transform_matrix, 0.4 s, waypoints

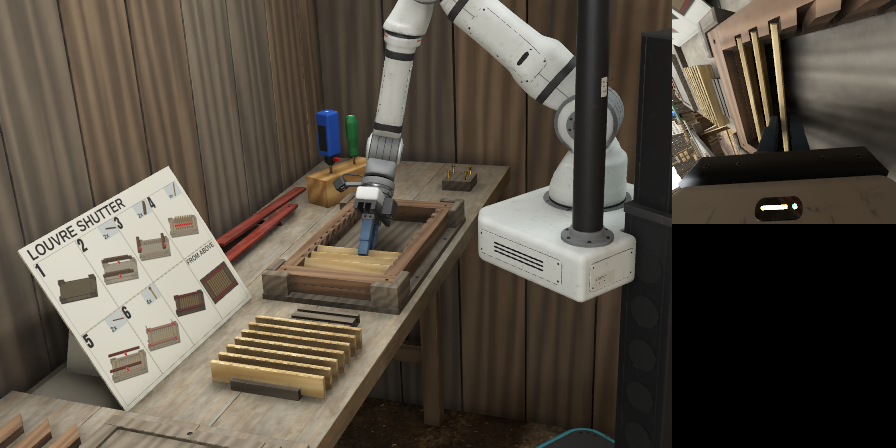R 325 348 44, -37 53 -76, 43 -63 -64, 16. Base. Camera -1087 1289 769, 79 -49 -36, -55 -83 -7
matrix: 0.823 0.434 -0.367 0.325 0.568 -0.629 0.530 0.348 -0.001 -0.645 -0.764 0.044; gripper: 0.016
base: 0.000 0.000 0.000

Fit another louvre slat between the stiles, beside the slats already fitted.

matrix: 0.822 0.442 -0.358 0.332 0.569 -0.639 0.518 0.336 0.000 -0.630 -0.777 0.072
base: 0.000 0.000 -0.001
